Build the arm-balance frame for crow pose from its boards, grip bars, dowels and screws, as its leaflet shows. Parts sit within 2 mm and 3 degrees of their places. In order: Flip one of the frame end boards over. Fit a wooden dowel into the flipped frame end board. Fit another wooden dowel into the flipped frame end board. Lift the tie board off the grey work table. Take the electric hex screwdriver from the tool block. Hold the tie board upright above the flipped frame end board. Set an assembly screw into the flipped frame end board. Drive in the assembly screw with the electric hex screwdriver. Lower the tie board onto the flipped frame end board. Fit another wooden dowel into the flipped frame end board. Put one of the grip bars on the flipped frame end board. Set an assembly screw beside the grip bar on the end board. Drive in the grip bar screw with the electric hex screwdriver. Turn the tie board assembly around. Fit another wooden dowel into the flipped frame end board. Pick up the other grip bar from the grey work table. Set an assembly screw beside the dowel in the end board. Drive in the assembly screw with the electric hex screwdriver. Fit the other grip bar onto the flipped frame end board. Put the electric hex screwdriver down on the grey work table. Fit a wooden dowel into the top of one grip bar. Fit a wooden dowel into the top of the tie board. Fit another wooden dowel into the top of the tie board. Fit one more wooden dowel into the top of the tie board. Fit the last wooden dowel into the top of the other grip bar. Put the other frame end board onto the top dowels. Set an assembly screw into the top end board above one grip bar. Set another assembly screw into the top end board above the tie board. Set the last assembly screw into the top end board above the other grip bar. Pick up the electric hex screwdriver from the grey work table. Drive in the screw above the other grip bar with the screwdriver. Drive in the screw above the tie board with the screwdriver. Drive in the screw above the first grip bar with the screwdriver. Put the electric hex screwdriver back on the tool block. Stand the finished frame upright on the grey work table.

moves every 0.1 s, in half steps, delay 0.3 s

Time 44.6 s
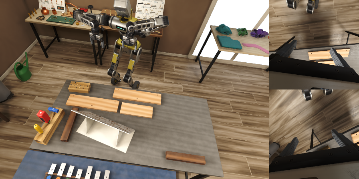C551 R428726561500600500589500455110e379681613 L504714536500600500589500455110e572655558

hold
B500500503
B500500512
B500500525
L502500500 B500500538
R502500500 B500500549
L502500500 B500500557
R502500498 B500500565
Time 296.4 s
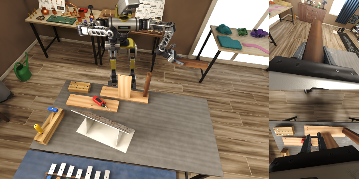C551 R469705496500600500599500510021e408669530 L612699481592534483482500402052e590668555

B550498455
B541499463
B530499474
L503496506 B516499485
R502498504 L505496508
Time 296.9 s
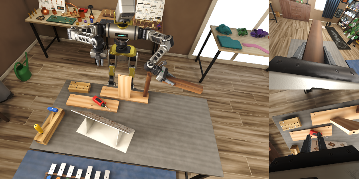C551 R446705469500600501600500491021e394669515 L583700427588534466464500407052e576668504

L505494508
hold
hold
R498500498
hold
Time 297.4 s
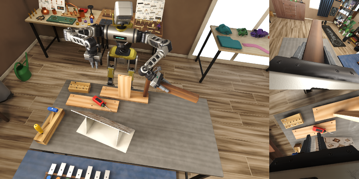C551 R439705464500600501599500486021e389669512 L575699415586534461459500409052e572668491

hold
hold
R483530493500486500500 L472488519493494511500
R467558485500470500500 L445476535486488525500
R456572482500466500500 L431470540483486530500
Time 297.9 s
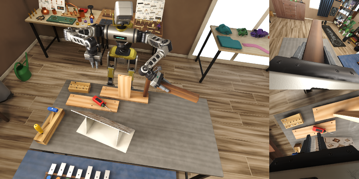C551 R439705464500600501599500486021e389669512 L575699414586534461459500409052e572668492

R458570482500466500500 L433472542483486530500e486474505
R462568483500466500500 L435472542485486529500e483460510
R460568483498466500500 L433470542485486531500e479452514
R460570483498464500500 L431470540483486532500e479452516
R460570481500464500500 L433472540483486530500e480452520
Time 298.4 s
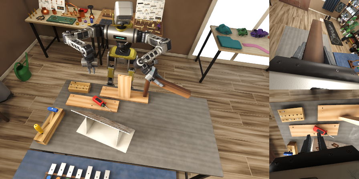C551 R431719460500600501600500509021e385677513 L562695423580549465470482406052e569665492

R460568481500466500500 L433472540485486529500e478452522
R460568483500466500500 L433472540485486529500e478452524
R460568483498466500500 L431470540485486529500e478452528
R460568481498466500500 L431470538485486529500e477452532
R462568483500466500500 L431470538483486530500e481458530
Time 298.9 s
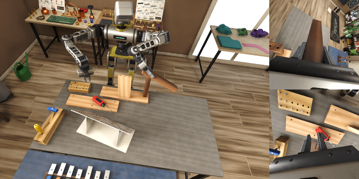C551 R421738455500600501591500541021e381686514 L544687434567567467491463408052e564652496

R462568481500466500500 L433470538483486530500e488470523
R462568481498464500500 L435470538485486529500e492478519
R464564483498466500500 L435474538487486529500e491484515
R477540490498480500500 L439480539489486529500e495488512
L449490539490482529500e501490512
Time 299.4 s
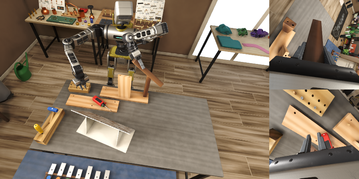C551 R410757450500600501573499568021e380695515 L525680444549579463517450415052e559641503

L461500540492480529500e507494509
R500498500500500500500 L469512541496478526500e513498507
L478522542500476526500e519502506
L482530542502474526500e522506504
L488536541504474526500e526508504
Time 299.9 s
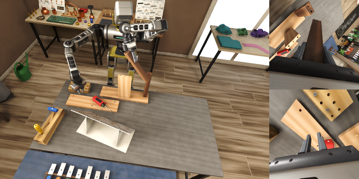C551 R405766448500600500561500579021e380699515 L510676455531587462544451425052e558638506

L488538541506474526500e528508504
L488536541506474526500e530510503
L488536541504474526500e532518499
L488536541504474526500
L488536541506474526500
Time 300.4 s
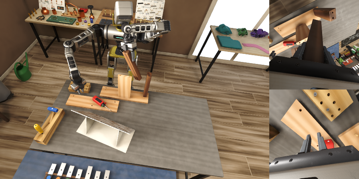C551 R405766448500600500561500579021e381699515 L505685466516594470572468438052e564640507

L488536541506474526500
L489534539506470524500
L494518525506452522500
L497504508506432520500e505490514
L498498500506422518500e499482516
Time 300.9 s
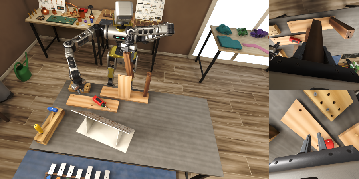C551 R405766448500600500561500579021e381699515 L502696478498597476590492457052e573644508

L500498500506422518500
L500496500506422518500e499484516
L502498500506422518500
L500498500506420518500e494480519
L494500501505424516500
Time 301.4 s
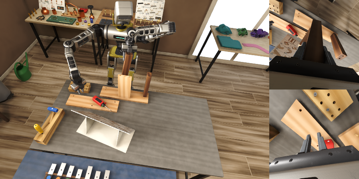C551 R405766448500600500561500579021e381699515 L501699481493597478598511517052e575643511

L462516497504442504500
L425534493505460490500e383466472
R498502500 L407544492505466484500e355474469
L405542492505468484500e355494471
L409542494505470484500e357512474
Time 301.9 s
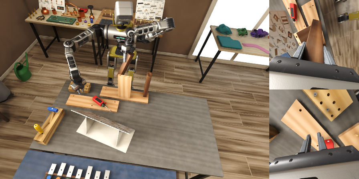C551 R405766448500600500561500579021e381699515 L498700481496597478563520575052e568637513

L409542492503470484500e360526480
L407542492503470484500e364542486
L407542494505470486500e374564483
L413544496503472486500e391588473
L423546495503474486500e406598478
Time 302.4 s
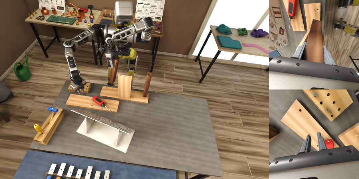C551 R405766448500600500561500579021e380699515 L473712478518597485539507592052e528637505

L449554496501482492500e438582483
L478554498500492498500e475556484
L496532498
hold
L500498500
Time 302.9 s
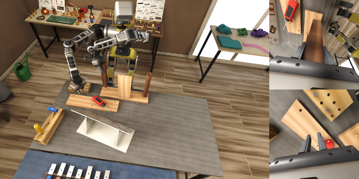C551 R405766448500600500561500579021e380699515 L451726477534594495516500599052e500659500

hold
hold
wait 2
L502506504
L505512506
L504512504
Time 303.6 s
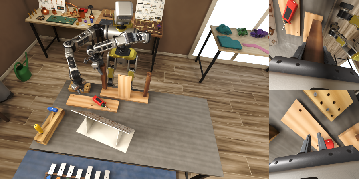C551 R405766448500600500561500579021e380699515 L450730477533594495515500599052e500662499

L502510500
L500512500
L500512500
L500508502
hold
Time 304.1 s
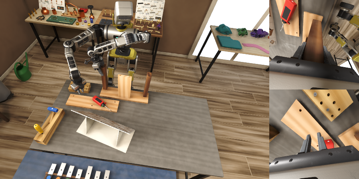C551 R405766448500600500561500579021e380699515 L451734478533594495515500599052e500663498

L500506500
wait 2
L500516500
L500526500
L500534500502500498500e499526490
L500540500e501532486
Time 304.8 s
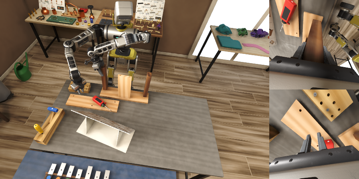C551 R405766448500600500561500579021e380699515 L451734478533594495515500599052e500664498

L502546500
L502550500
L502548502
hold
hold
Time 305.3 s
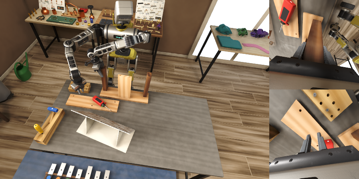C551 R405766448500600500561500579021e381699515 L451738478534594495515500599052e500667496

L502536502
L502518502
L502500502
L502494502
hold
hold
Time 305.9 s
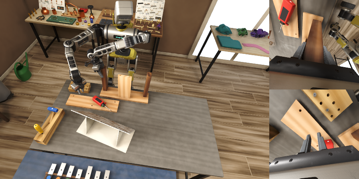C551 R405766448500600500561500579021e381699515 L451739478535594495515500599052e499668496

hold
R499502512500516500500 L508480497500500504500
R498502522500532500500 L518460496503500510500
R496502528500536500500 L534434495504500518500e569444488
R496502528500536500500 L548416494504500522500
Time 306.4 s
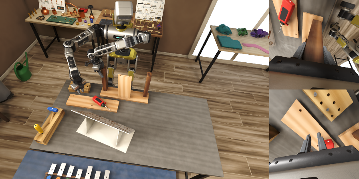C551 R405766448500600500561500579021e380699515 L451738478534594495515500599052e500668496

R496502528500536500500 L555408491504500524500
R498502526500538500500 L559412491504500524500
R496502526502538500500e485494515 L563416490504500524500
R496502528502536500500 L567418490504500524500
R496502528500536500500 L571422490504500524500
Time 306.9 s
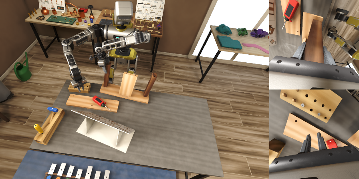C551 R404766455500600500583500556021e375699520 L461722476519598497515500599052e520655493

R496502526500536500500 L573426490504500524500e610490518
R496502526500536500500 L577430487504500524500e606498523
R496502526500536500500 L579434487504500524500e603508527
R496502528500536500500 L583438487504500524500e597516530
R496506526500536500500 L585442488504500524500e591522532
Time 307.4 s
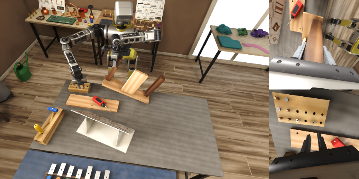C551 R403767462500600500597500523021e371698525 L480702473496600501515500599052e551649495

R498522522500528500500 L587446486504500524500e585526533
R499536516500520500500 L589450486504500524500e577530533
R499526508 L591456486504500524500e569534534
R498508502500504500500 L593460486504500524500e561534535
L595464484504498524500e553534533
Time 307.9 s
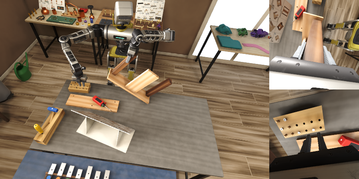C551 R402769469500600500600500491021e367699530 L503686470473596505516499599052e577654503

L597468483504498526500e547534532
L597474485504498524500e539532529
L597478485504500524500e533532527
L597484483504500524500e524528518
L597488483504498524500e520524516
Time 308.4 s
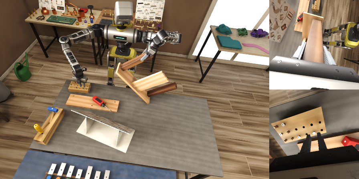C551 R402772470500600500599500486021e367700531 L529677465451587509516499599052e593663512

L597494483504498524500e513520513
L595498484504498524500e507514505
L573498488502498518500e500504502
L545500492501498512500e497482506
L526498494501498508500e495474508
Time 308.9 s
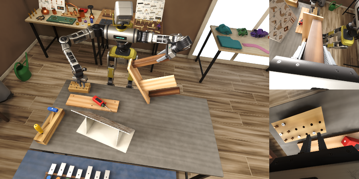C551 R402772470500600500599500486021e367700531 L556674461433573512517499599052e600671516

L512496495e496482504
hold
hold
hold
hold
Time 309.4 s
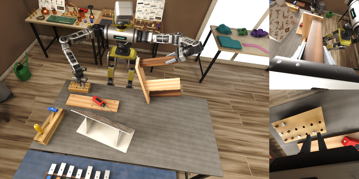C551 R402772470500600500599500486021e367700531 L569675459425565513516499599052e600668517

hold
hold
hold
L498494500
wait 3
R500516500
R500530500500498498500
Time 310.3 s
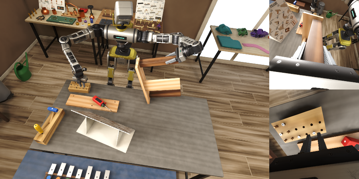C551 R402772470500600500599500486021e367700531 L568675459425565513516498599052e600668517

R500534500
R498530500
R500518500
hold
hold
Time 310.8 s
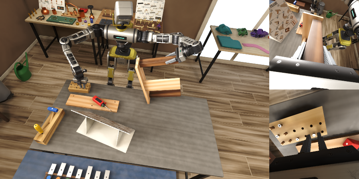C551 R402777470501600500599500487021e368702530 L568675459425565513516498599052e600668517

hold
R498498502500500500479
hold
hold
R500500500
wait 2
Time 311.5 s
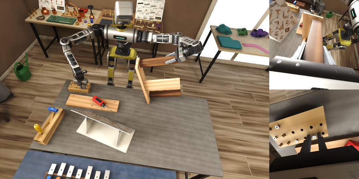C551 R402780470500600500599500487021e368703530 L568675459425565513516498599052e600668517

hold
hold
R500488500
R500466500
R498450500
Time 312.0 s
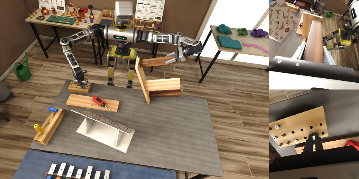C551 R402780470500600500599500487009e368703530 L568675459425565513516499599052e600668517

R500446502
R500444502
R502440500e494472505
R514444501499500492500
R534452501498500482500
